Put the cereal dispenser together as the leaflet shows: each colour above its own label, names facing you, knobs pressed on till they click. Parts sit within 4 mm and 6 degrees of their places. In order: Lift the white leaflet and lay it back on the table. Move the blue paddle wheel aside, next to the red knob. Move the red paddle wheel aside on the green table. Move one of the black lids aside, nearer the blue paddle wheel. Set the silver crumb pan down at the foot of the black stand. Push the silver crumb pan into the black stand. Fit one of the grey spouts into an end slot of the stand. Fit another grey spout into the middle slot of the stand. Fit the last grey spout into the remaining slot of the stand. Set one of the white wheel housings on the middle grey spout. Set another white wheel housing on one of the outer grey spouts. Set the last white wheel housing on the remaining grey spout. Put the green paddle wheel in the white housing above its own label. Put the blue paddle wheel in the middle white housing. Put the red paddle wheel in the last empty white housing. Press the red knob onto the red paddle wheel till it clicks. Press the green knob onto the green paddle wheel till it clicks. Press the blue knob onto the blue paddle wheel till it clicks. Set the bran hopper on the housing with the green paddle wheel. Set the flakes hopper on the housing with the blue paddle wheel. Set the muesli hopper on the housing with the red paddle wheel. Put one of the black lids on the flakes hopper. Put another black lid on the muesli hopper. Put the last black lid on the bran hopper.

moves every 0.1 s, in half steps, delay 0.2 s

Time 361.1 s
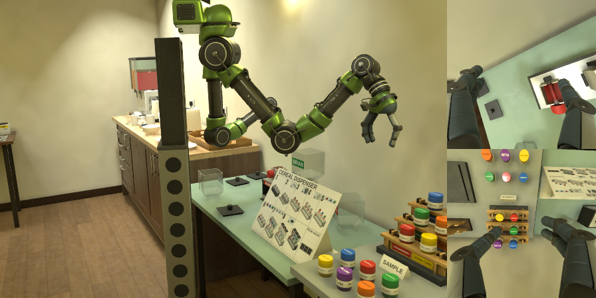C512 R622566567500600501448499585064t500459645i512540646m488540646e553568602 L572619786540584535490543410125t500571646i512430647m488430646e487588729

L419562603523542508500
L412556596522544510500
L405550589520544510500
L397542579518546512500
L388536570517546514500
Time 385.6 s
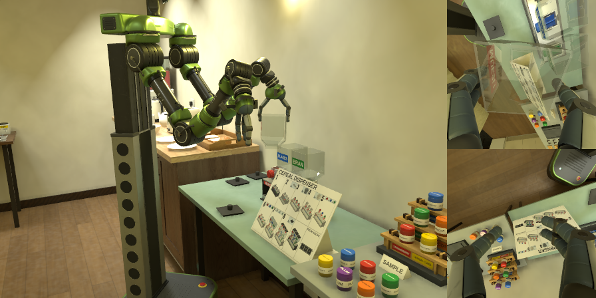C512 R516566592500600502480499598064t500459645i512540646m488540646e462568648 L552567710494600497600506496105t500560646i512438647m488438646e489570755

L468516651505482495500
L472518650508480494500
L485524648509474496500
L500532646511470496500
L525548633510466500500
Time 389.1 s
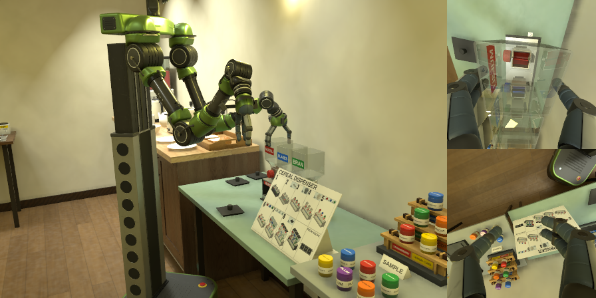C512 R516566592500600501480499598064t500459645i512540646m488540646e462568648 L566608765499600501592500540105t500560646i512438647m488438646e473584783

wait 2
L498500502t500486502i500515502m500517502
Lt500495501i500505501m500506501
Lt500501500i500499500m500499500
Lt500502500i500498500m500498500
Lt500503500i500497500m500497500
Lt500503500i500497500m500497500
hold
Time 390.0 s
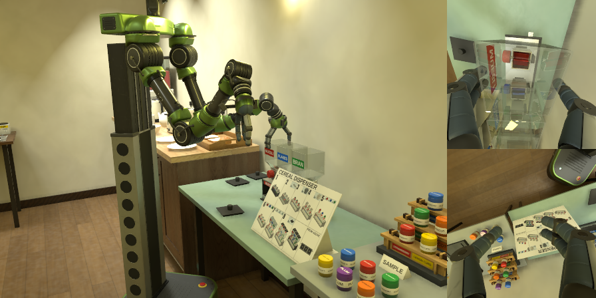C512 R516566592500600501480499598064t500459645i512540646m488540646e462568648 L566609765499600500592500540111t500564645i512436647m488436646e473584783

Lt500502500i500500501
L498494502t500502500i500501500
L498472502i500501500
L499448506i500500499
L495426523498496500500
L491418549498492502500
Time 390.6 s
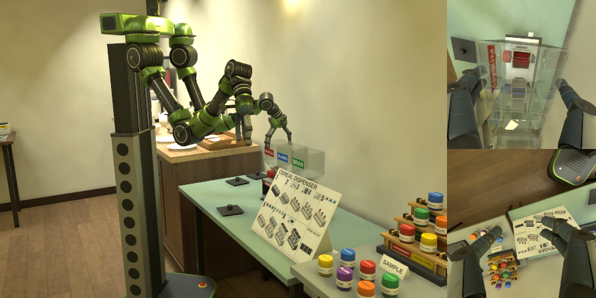C512 R516566592500600501480499598064t500459645i512540646m488540646e462568648 L566607765499600500592500540116t500567645i512435647m488433646e474584782

L482432586497486503500i500499500
L478456616497482505500
L473488635499480506500
L472516641499480506500t500495500i500505500m500505500
L472538639501480504500t500488500i500512500m500513500
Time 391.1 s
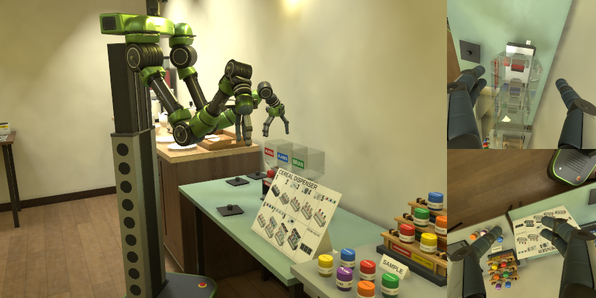C512 R516566592500600502480499598064t500459645i512540646m488540646e462568648 L563595780498600498588503548117t500568645i512433646m488433646e476584786

L473554635502478502500t500488500i500512500m500513500
L474564632502478502500t500488500i500512500m500513500
L475570628502480500500t500488500i500512500m500513500
L476576626502480500500t500488500i500512500m500513500
L476578624502480498500t500488500i500512500m500513500
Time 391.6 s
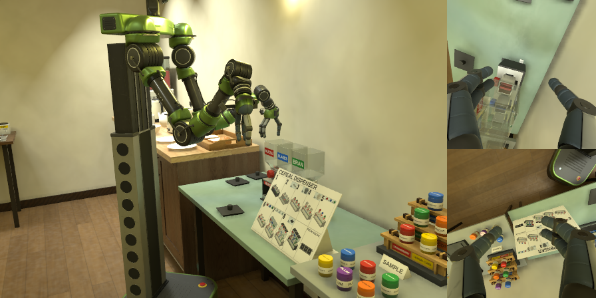C512 R516566592500600502480499598064t500459645i512540646m488540646e462568648 L559605806495600498580505559084t500551646i512449647m488451646e469586792

L476580624504480499500t500488500i500512500m500513500
L476578622504480499500t500488500i500512500m500512500
L475580621504480499500t500488500i500512500m500512500
L475580619502480498500t500492500i500508500m500502500
L473582619502480498500t500494499m500504500
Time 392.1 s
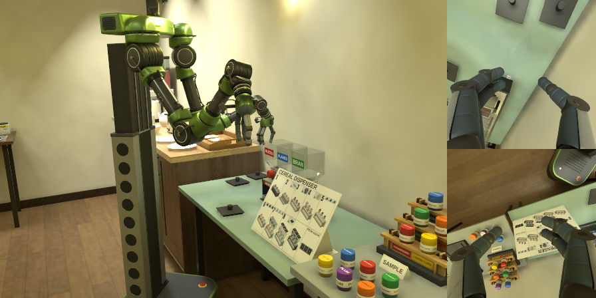C512 R516566592500600501480499598064t500459645i512540646m488540646e462568648 L555620830496600499572504569048t500533646i512467647m488469646e464587796

L475580619502480498500t500497500i500503500m500503500
L475582619503480497500t500496499i500503499
L473584619503482497500t500489497i500509498m500508498
L473586617503482497500t500498500i500502500m500501500
L474588615503480497500t500493498i500506499m500506499
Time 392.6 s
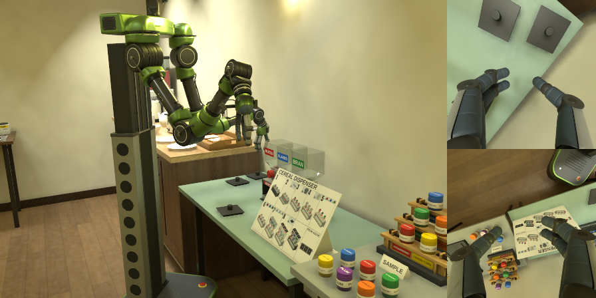C512 R516566592500600501480499598064t500459645i512540646m488540646e462568648 L550638855497600499561503579029t500522644i512476645m488476645e464586800

L475594609503480497500t500505502i500498501m500499501
L475598601503480497500m500499501
L479594581503484497500
L484582560503488497500
L490568535
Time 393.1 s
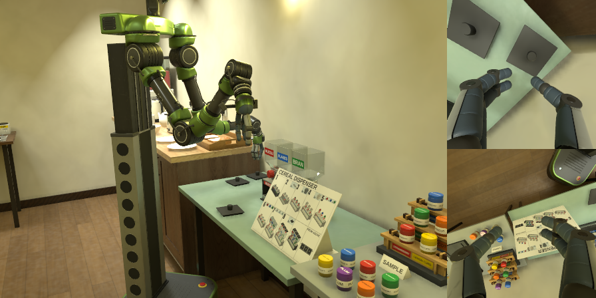C512 R516566592500600501480499598064t500459645i512540646m488540646e462568648 L546655874499600499552501586033t500526645i512475646m488476646e469584808

L494552517
L495534505500498498500
hold
L498506500
hold
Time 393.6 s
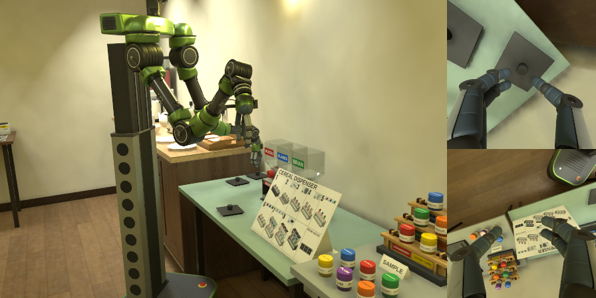C512 R516566592500600501480499598064t500459645i512540646m488540646e462568648 L545665878500600500549500587034t500526646i512475646m488476647e472583811

L498500500
hold
L498500500
L500514500500498500500
L502530500
L503546503500496500500
L503554503500496500500
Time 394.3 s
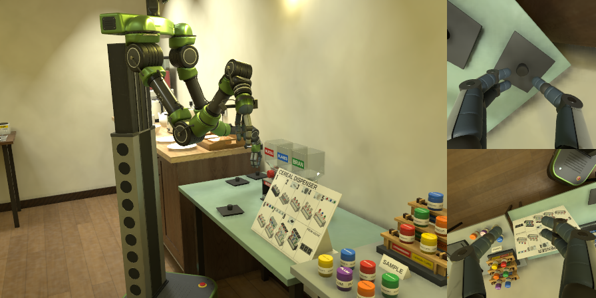C512 R516566592500600501480499598064t500459645i512540646m488540646e462568648 L545666878500600500548500588034t500526646i512475646m488476647e473582812

L502552502
L500546500t500495500i500504500m500504500
L498534500m500505500
L498522500t500495500i500505500m500505500
L498510500t500495500i500504500m500505500
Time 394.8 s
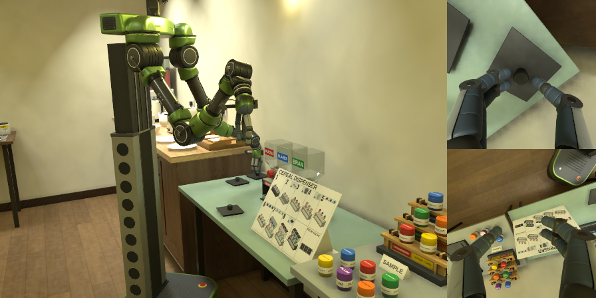C512 R516566592500600501480499598064t500459645i512540646m488540646e462568648 L546676878500600500547500588030t500524646i512476646m488477647e478580816

Lt500495500i500504500m500505500
Lt500495500i500504500m500505500
Lt500500499i500505500m500500499
Lt500496498i500502499m500503499
Lt500489496i500506498m500508497
Lt500484494i500509496m500511496
Lt500488496i500507497m500509497
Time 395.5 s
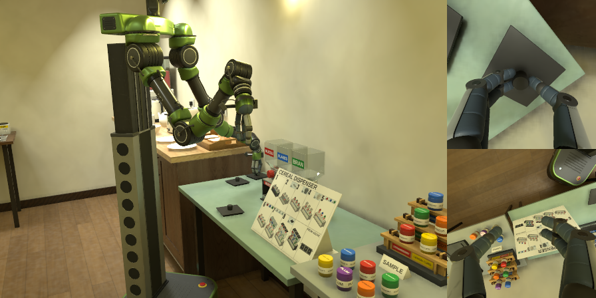C512 R516566592500600501480499598064t500459645i512540646m488540646e462568648 L546678878500600500547500588018t500517645i512482646m488483646e479579816

L498484500i500508497m500510497
L498458498
L505428487500498502500t500489496
L517398469498496502500i500509497
L528382449495496503500t500488495m500511496
L538376431495496503500t500486494i500511496m500512495
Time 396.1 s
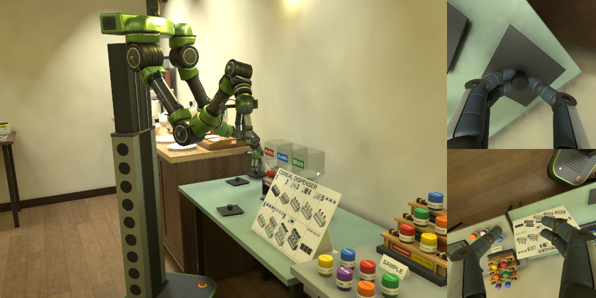C512 R516566592500600501480499598064t500459645i512540646m488540646e462568648 L547670877499600500546500589017t500517645i512482646m488483646e475581813

L545380418493496503500t500485494m500513495
L549386409493496503500
L553390403493496503500t500486495i500512496
L553394401493496503500
L554396399493496503500
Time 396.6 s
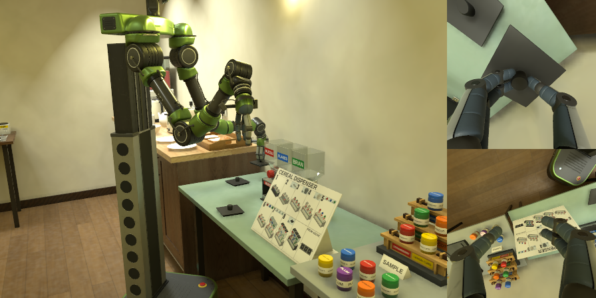C512 R516566592500600501480499598064t500459645i512540646m488540646e462568648 L555648862498600497543504590017t500516645i512482646m488483646e473583806

L552396399493498503500
L552398397494498501500
L550400397492498500500
L550402397492498500500
L550402397492498500500
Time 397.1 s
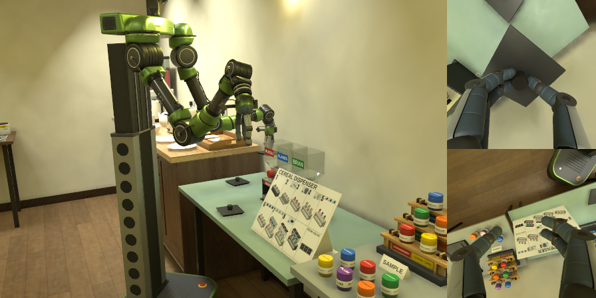C512 R516566592500600501480499598064t500459645i512540646m488540646e462568648 L566628842497600493542508591017t500516645i512482646m488483646e479582802

L551404395494498501500
L549404392494498501500
L548404390
L544404387
L541410382496500499500
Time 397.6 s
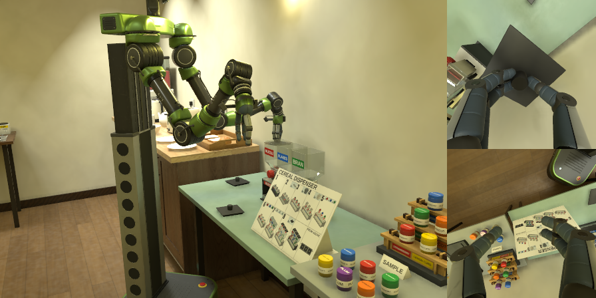C512 R516566592500600501480499598064t500459645i512540646m488540646e462568648 L575612824497599489541511591017t500516645i512482646m488483646e489578798

L534418378496502499500
L525426372498504500500
L516434366500506500500
L508444358502508498500
L500452354504510499500
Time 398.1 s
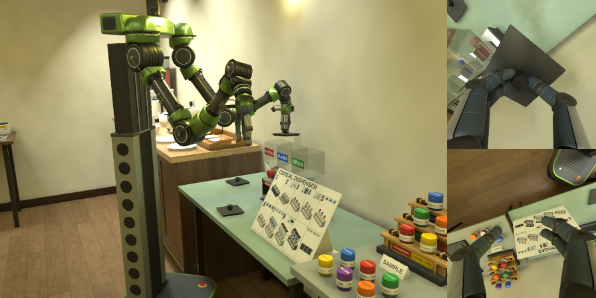C512 R516566592500600501480499598064t500459645i512540646m488540646e462568648 L582596801497599488541512590017t500516645i512482646m488483646e498573790

L495460351504510499500
L490466352506512499500
L487472351507512497500
L485476349507512497500
L484486347507514495500
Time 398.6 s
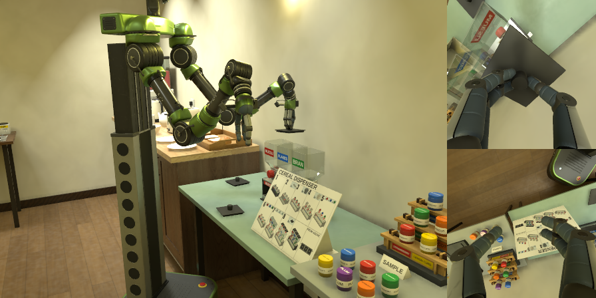C512 R516566592500600501480499598064t500459645i512540646m488540646e462568648 L583587773497600491547509588017t500516645i512482646m488483646e501570777

L482498346509514496500
L482512361509514496500
L483530385509514498500
L489540422
L493546457502506498500
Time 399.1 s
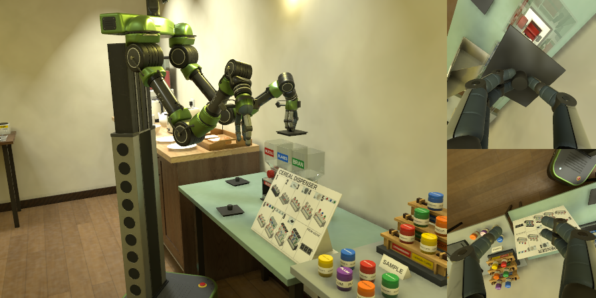C512 R516566592500600501480499598064t500459645i512540646m488540646e462568648 L580586744499600498555502584017t500516645i512482646m488483646e500567764

L496538483
L497526497
hold
hold
hold
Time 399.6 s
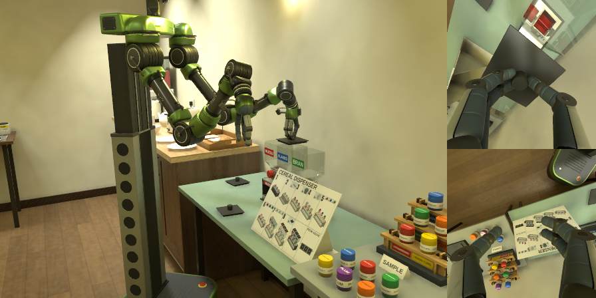C512 R516566592500600501480499598064t500459645i512540646m488540646e462568648 L579594736500600500558500582017t500516645i512482646m488483646e498568762

hold
L499500504497500493500
L501502506493500486500
L498506508491498484500
L498510508491498484500
L494512507
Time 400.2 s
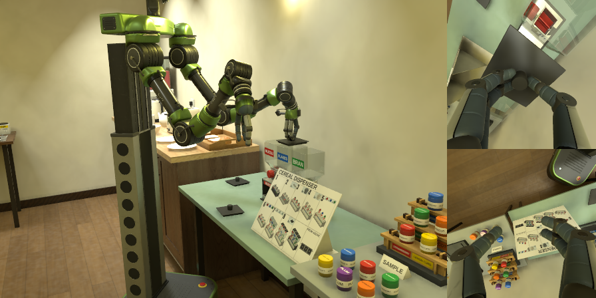C512 R516566592500600502480498598064t500459645i512540646m488540646e462568648 L579595736505600497558499582017t500516645i512482646m488483646e496570763

L490512508
L490510506500500500500
L490508506501500504500
L495508503504500511500
L500508502505500513500
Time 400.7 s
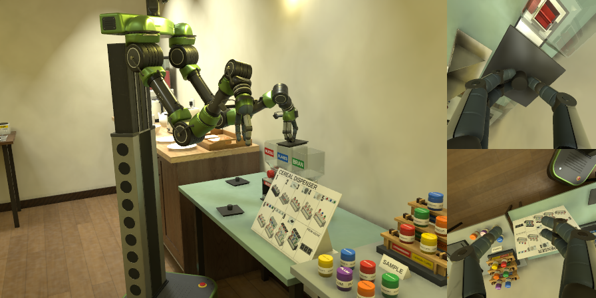C512 R516566592500600502480499598064t500459645i512540646m488540646e462568648 L578597737509599495557499582017t500516645i512482646m488483646e493572765

L504510501505500513500
L506514499
hold
L502506500502500502500
hold
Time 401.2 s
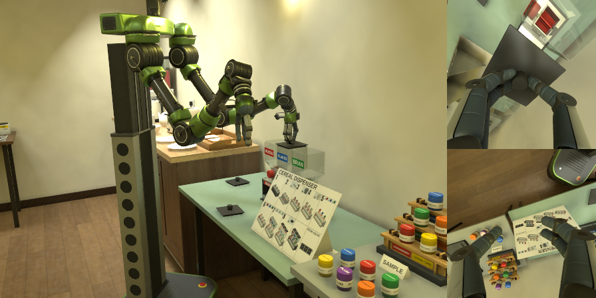C512 R516566592500600501480499598064t500459645i512540646m488540646e462568648 L579599737501600498557501582017t500516645i512482646m488483646e496570764

hold
hold
hold
Lt500493498i500506498m500507498
Lt500499500i500501500m500501500
Lt500501500i500498500m500498500
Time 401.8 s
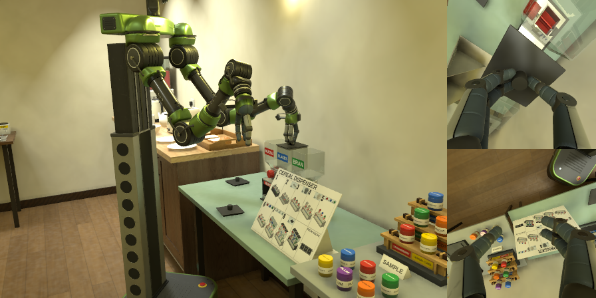C512 R516566592500600502480499598064t500459645i512540646m488540646e462568648 L579600737501600499557501582017t500517645i512482646m488483646e496569763

Lt500502500i500497500m500497500
Lt500502500
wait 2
Lt500502500m500499500
L499486504
L499462504t500502500
L505442524498494500500
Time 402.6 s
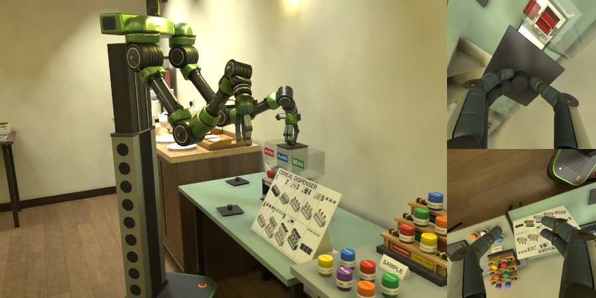C512 R516566592500600502480499598064t500459645i512540646m488540646e462568648 L579600737501600499557501582025t500521645i512479646m488479647e496569763

L512430554496482499500
L518442590496472499500
L522462620496466499500
L522488636496464499500
L520508646496462499500
